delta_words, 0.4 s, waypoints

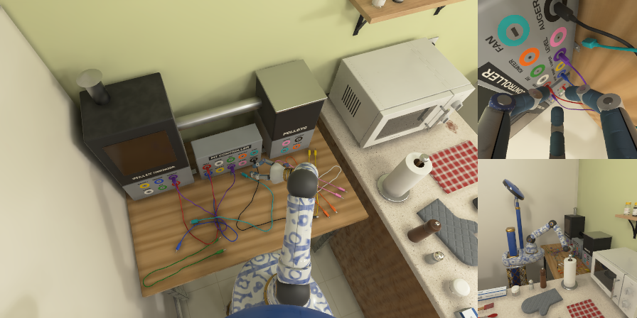R 55 1203 618, -86 40 32, -13 43 -89, 24, tips 0 -20 146, 17 10 146, -17 10 147. Base. Camera 1335, -1 87 49, 100 1 0

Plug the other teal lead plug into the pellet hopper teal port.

R left 56 down 1 near 65 tipaway 11 ccw 21 tipright 10 open 1t500500500i500500500m500500500 B500500500
